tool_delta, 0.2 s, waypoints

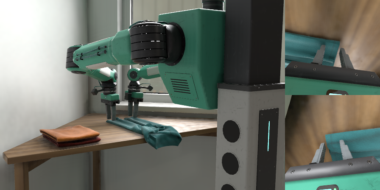R -50 318 1808, -6 100 -4, 55 0 -84, 40. L -155 319 1735, 6 100 4, -56 0 83, 40. Base. Camera 347, 0 12 99, 100 -1 0

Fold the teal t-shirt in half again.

R500500507500500500500 L502501506500500500500 B500500500
